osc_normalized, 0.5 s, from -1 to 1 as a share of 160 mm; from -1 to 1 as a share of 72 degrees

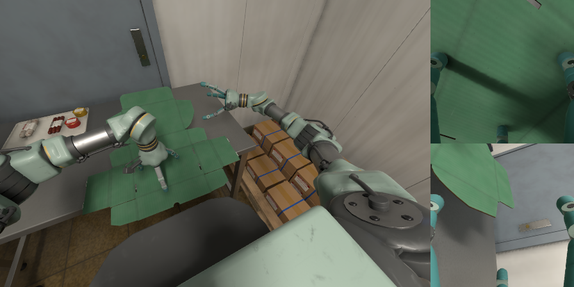R 677 -258 137, 55 83 -4, 62 -37 69, 142, tips 0 -86 145, 71 41 147, -71 41 147. L 473 20 14, 1 0 -100, 53 85 0, 142, tips 0 82 147, 71 -41 146, -71 -41 147. Base. Camera 94 -34 528, 61 -28 -75, -42 -91 0

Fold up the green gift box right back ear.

[-0.396, 0.088, -0.124, -0.281, -0.594, 0.304, -1.00, 0.000, 0.007, 0.004, 0.000, 0.000, 0.000, 0.000, 0.000, 0.000, 0.000, 0.000, 0.000, 0.000, 0.000, 0.000, -0.89, 0.000, -0.008, 0.005, 0.000, 0.000, 0.000, 0.000, 0.000, 0.000, 0.000, 0.000, 0.000]
